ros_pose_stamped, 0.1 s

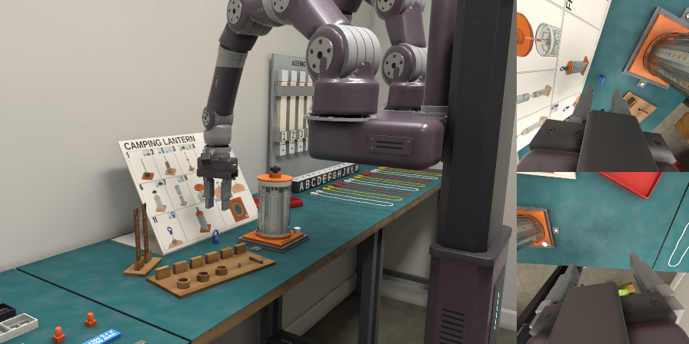R 339 -298 218, -1 0 -100, 27 -96 0, 94. L 455 54 104, 0 0 -100, -98 -19 0, 36. Base. Camera -304 978 407, 56 -81 -18, -82 -57 2
right_pose: {position: {x: 0.3387, y: -0.2983, z: 0.2176}, orientation: {x: -0.991, y: -0.135, z: 0.004, w: 0.001}}
right_gripper: {position: 0.0940}
left_pose: {position: {x: 0.4550, y: 0.0544, z: 0.1040}, orientation: {x: 0.772, y: -0.635, z: 0.000, w: 0.002}}
left_gripper: {position: 0.0360}
base: {forward: 0.0000, left: 0.0000, turn_left: 0.000}

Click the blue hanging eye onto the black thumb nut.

right_pose: {position: {x: 0.3387, y: -0.2985, z: 0.2175}, orientation: {x: -0.991, y: -0.135, z: 0.004, w: 0.000}}
left_pose: {position: {x: 0.4561, y: 0.0555, z: 0.0922}, orientation: {x: 0.775, y: -0.632, z: 0.003, w: 0.000}}
base: {forward: -0.0001, left: -0.0002, turn_left: 0.000}
